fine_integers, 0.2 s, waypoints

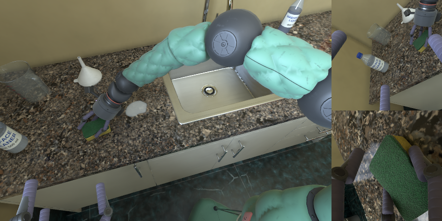R 767 -60 947, 42 64 -65, 55 -75 -38, 63. L 528 105 1224, 76 -63 -17, -64 -68 -35, 102. Camera 355 55 1524, 29 -46 -84, -87 -50 -3
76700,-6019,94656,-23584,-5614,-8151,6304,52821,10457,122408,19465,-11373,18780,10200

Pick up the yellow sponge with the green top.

76681,-6078,94674,-23581,-5609,-8144,5183,52799,10444,122419,19462,-11382,18790,10199
